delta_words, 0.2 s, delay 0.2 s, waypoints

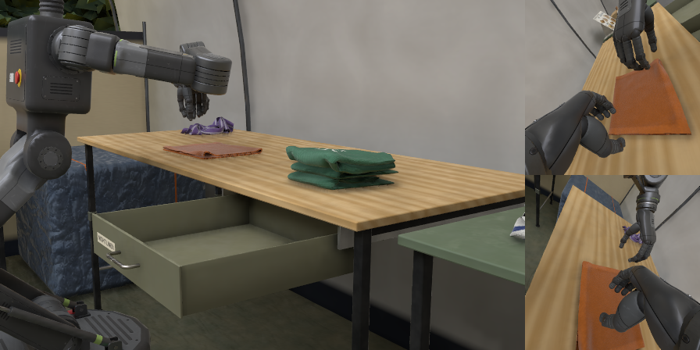R -234 153 1942, 1 100 1, -12 -1 99, 50, tips 15 14 124, 21 79 125, 4 79 126, -13 80 121, -28 82 109. L -251 159 2130, 11 99 -6, -86 12 50, 50, tips 15 -14 124, 21 -79 125, 4 -79 126, -12 -80 121, -28 -82 109. Base. Camera 1062, 0 18 98, 100 0 0

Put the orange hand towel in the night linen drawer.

R left 19 down 9 away 29 tipnear 1 ccw 6 open 1t500500500i500500500m500500500r500501500l500499500 L right 17 down 11 away 8 cw 6 tipleft 1 open 1t500500500i500500500m500500500r500500500l500500500 B500500500
